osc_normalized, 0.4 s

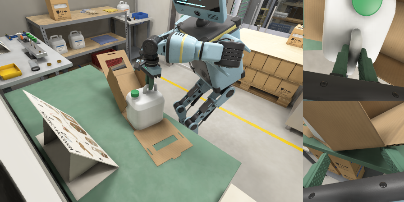R 515 12 913, 48 80 -36, 86 -51 1, 90. L 552 283 1018, 3 0 -100, 24 -97 1, 18. Base. Camera 796 964 1503, -28 -73 -63, -94 32 4

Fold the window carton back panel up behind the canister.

[-0.064, 0.324, 0.350, 0.033, -0.016, 0.126, -0.64, 0.000, 0.000, 0.000, 0.000, 0.000, 0.000, 1.00, 0.000, 0.000, 0.000]
